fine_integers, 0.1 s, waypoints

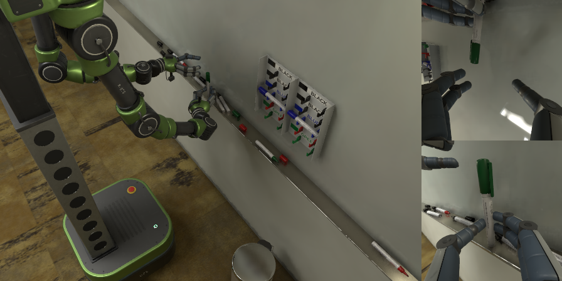R 576 -13 53, 82 57 0, 57 -82 3, 9, tips 0 -18 144, 12 9 147, -12 9 147. L 563 54 163, 83 -55 -4, 55 83 -6, 75, tips 0 45 145, 12 -53 146, -12 -43 147. Base. Camera -121 -1077 1153, 36 55 -75, 82 -57 -2
57600,-1301,5299,-18804,-6245,-18928,921,0,-1763,14436,1152,884,14661,-1151,852,14676,56268,5378,16306,4228,15807,-5009,7543,0,4460,14537,1152,-5270,14564,-1151,-4317,14654,0,0,0

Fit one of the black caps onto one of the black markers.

56412,-6553,9299,-19247,-7924,-20968,117,0,-141,13803,1152,-546,13998,-1151,-637,13982,54472,15113,14306,618,18458,-5935,7349,0,4574,14530,1151,-4433,14634,-1152,-4409,14630,9,-34,-1
